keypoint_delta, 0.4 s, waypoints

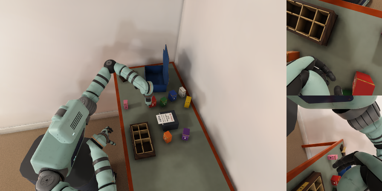R -179 969 536, 48 86 18, -35 0 94, 70, tips 13 -1 105, 18 81 106, 3 81 105. L 41 1026 867, 20 64 74, -2 -75 66, 6, tips 15 -26 90, 15 -53 91, 6 -37 62. Base. Camera 1956, 0 75 66, 100 0 0

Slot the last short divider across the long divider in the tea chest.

R500500500499500504502500495t500500500i500500500m500500500 L517501541437496508460500507t500500500i500499500m500500500 B500500500
